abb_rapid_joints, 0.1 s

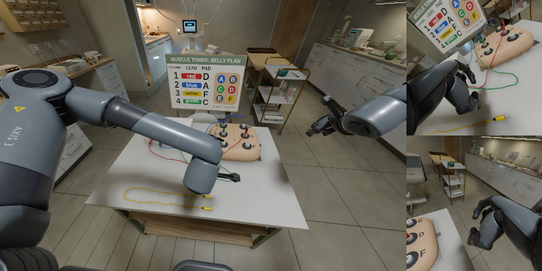R joints 93 107 -92 113 -112 52 -84, 576 -363 258, 38 27 -88, 65 -76 4, 9, tips 17 28 108, 26 64 108, 6 43 75, -13 40 66. L joints 98 51 -94 128 -129 82 -63, 434 25 131, 12 -5 -99, -98 -18 -11, 9, tips 18 -28 107, 26 -64 109, 6 -44 75, -13 -40 66. Torso joints 572. Base. Head 6 42. Camera 133 8 594, 74 8 -67, 10 -99 0
T_ROB_R: MoveAbsJ [93.2,106.8,-92.2,112.9,-112.0,52.3,-83.6], vmax, fine, tool0;
T_ROB_R: g_MoveTo 9.3;
T_ROB_R: Set_thumb [17.2,27.9,107.7];
T_ROB_R: Set_index [25.5,63.9,108.4];
T_ROB_R: Set_middle [5.6,43.5,75.2];
T_ROB_R: Set_ring [-13.1,39.9,66.4];
T_ROB_L: MoveAbsJ [97.9,50.6,-93.8,128.1,-128.9,81.8,-62.7], vmax, fine, tool0;
T_ROB_L: g_MoveTo 9.3;
T_ROB_L: Set_thumb [17.7,-28.4,107.4];
T_ROB_L: Set_index [25.6,-64.4,108.7];
T_ROB_L: Set_middle [5.6,-43.9,75.0];
T_ROB_L: Set_ring [-13.1,-40.1,66.5];
Set_torso [572.2];
Set_base [0.0,0.0,0.0];
Set_head [5.9,42.0];

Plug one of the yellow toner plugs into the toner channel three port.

T_ROB_R: MoveAbsJ [93.2,106.8,-92.2,112.9,-112.1,52.3,-83.5], vmax, fine, tool0;
T_ROB_R: Set_thumb [17.5,28.1,107.7];
T_ROB_R: Set_index [25.9,63.2,108.9];
T_ROB_R: Set_middle [5.6,43.5,75.3];
T_ROB_R: Set_ring [-13.4,39.8,65.9];
T_ROB_L: MoveAbsJ [92.0,52.6,-94.8,130.7,-132.0,78.7,-54.5], vmax, fine, tool0;
T_ROB_L: g_MoveTo 9.2;
T_ROB_L: Set_thumb [17.8,-28.4,107.4];
T_ROB_L: Set_index [25.8,-65.1,108.7];
T_ROB_L: Set_middle [5.6,-44.0,74.8];
T_ROB_L: Set_ring [-13.5,-40.2,65.8];
